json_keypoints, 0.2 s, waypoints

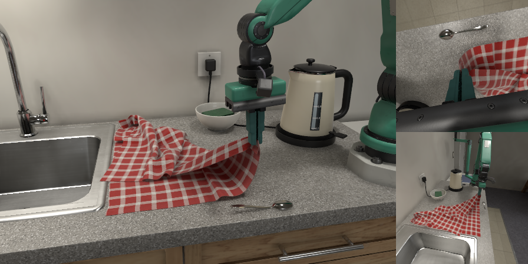R 237 270 131, -5 -5 -100, 66 75 -7, 3. Camera -6 842 400, 52 -76 -38, -83 -56 -1
{"arm": {"points": [242.9, 276.3, 250.9, 230.0, 261.5, 132.0, 244.8, 278.5, 130.4]}}

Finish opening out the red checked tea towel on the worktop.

{"arm": {"points": [210.1, 240.2, 200.8, 195.3, 224.1, 82.2, 210.9, 241.9, 80.2]}}
